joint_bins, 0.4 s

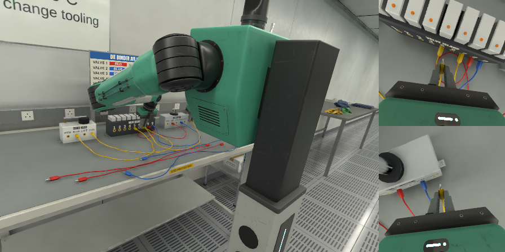R joints 83 52 -107 84 -110 54 -128, 699 -394 66, 33 -6 -94, -17 -99 1, 13. L joints 67 9 -83 73 47 -81 75, 696 -17 68, 35 7 -94, 16 -99 -1, 13. Torso joints 737. Base. Camera -345 573 457, 70 -65 -29, -65 -75 11

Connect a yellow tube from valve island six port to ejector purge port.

122 122 129 114 140 116 90 1 126 123 126 110 131 149 93 0 128 128 128 128
